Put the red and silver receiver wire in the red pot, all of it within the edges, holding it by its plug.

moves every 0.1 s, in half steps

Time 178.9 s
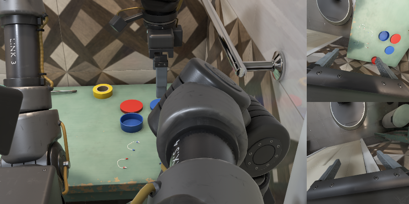C533 R526622339500600500494500600110e507548276 L503606435500600500495500600110e439543436

hold
R500504500 L500504500
R500516500e500516500 L500516500e500516500
R500534500e500534500 L500532500e500534500
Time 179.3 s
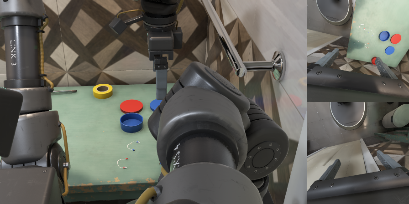C533 R526624339500600500494500600110e507549276 L503608435500600500495500600110e439544436

R500548500e502548500 L500548500e500548502
R500554500e506550500 L500554500e498550506
R500552500e506548498 L500554500e498548506
R500546498e502544498 L500546500e500546502
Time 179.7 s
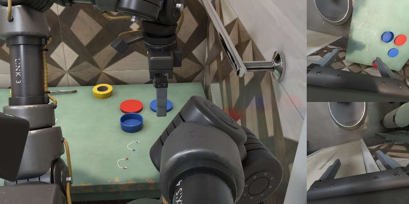C533 R526635339500600500494500600110e508559276 L503619435500600500495500600110e439553437

R500544498e498544500 L500544498e500546500
R500544498e498544500 L500544498e500546500
R500544500e498544500 L500544500e500544498
R500540500e498544500 L500540500e500544498
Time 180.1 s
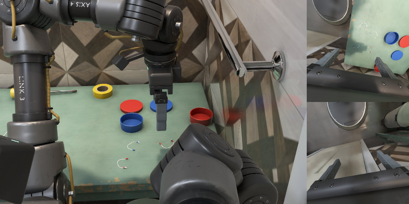C533 R526644339500600500494500600110e508568276 L503628435500600500495500600110e439563437

R500532500e492540501 L500532500e499538490
R498518500e492524501 Le499524490
hold
hold
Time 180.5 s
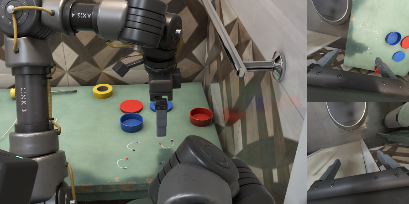C533 R526647339500600500494500600110e507573276 L503630435500600500495500600110e439568436

hold
L500504500
hold
L494506500500500500460
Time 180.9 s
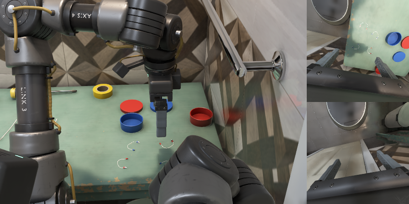C533 R526647339500600500494500600110e507573276 L503631435500600500495500600110e439568436

L480518503500500500460e476506506
L465536509500500500460e459514515
L447554512500500500460
L437564514500500500460
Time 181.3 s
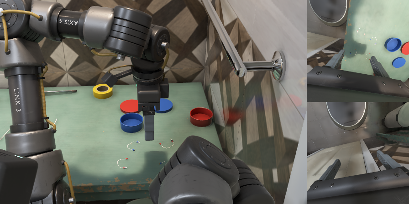C533 R526647339500600500494500600110e507573276 L495639437500600500495500600072e432571440

L433570517500500500460
L441566514500502500460e442542530
L455552509500502500460e453524511
L470534504e470514502
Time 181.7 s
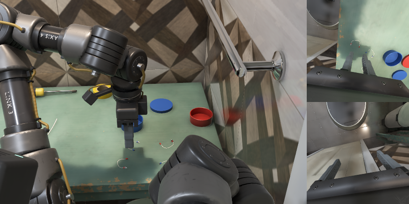C533 R526647339500600500494500600110e507573276 L484651440500600500495500600020e421580447

L486514501
hold
hold
hold
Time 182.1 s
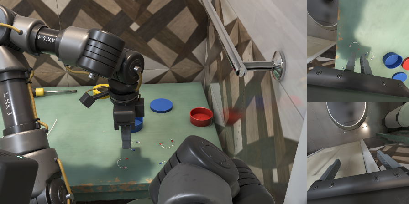C533 R526647339500600500494500600110e507573276 L483652440500600500495500600016e419581447

L494520498
L490540501500502500500
L490552501
L492548501
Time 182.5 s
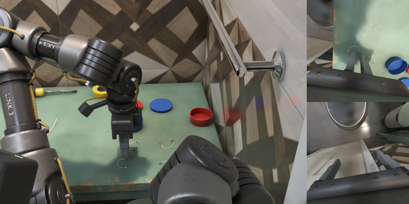C533 R526647339500600500494500600110e507573276 L482660440500600500496500600016e419585451

L496538500
L498526500
L500516500
L500510500
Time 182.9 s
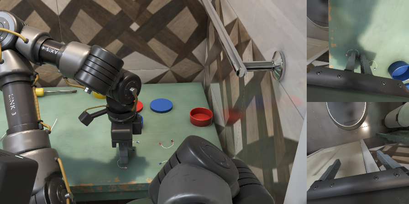C533 R526647339500600500494500600110e507573276 L481665440500600500496500600016e420588455

hold
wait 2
L500504500500500500496
hold
hold
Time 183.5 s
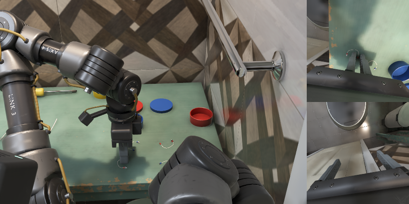C533 R526647339500600500494500600110e507573276 L481665440500600500496500600012e420588455

L500506500500500500497
L500504500500500500497
hold
L500504500500500500497
